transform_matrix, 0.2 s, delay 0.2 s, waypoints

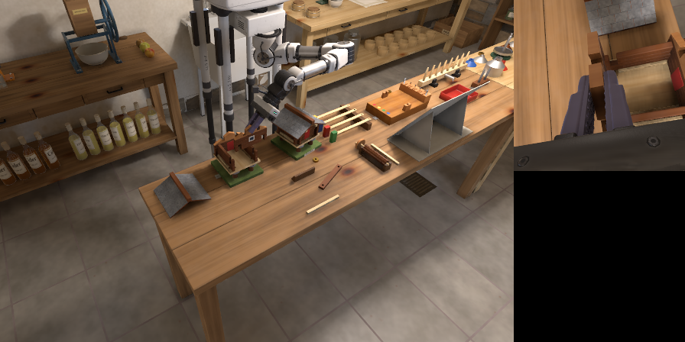R 603 -318 1075, 2 -71 -71, -100 -2 0, 11. Base. Camera 1518 -877 1873, -61 39 -69, 54 84 0
matrix: 0.011 -1.000 0.017 0.603 -0.706 -0.020 -0.708 -0.318 0.708 -0.005 -0.706 1.075; gripper: 0.011
base: 0.000 0.000 0.000

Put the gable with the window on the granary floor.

matrix: 0.007 -1.000 0.010 0.601 -0.707 -0.012 -0.707 -0.331 0.707 -0.002 -0.707 1.053; gripper: 0.000
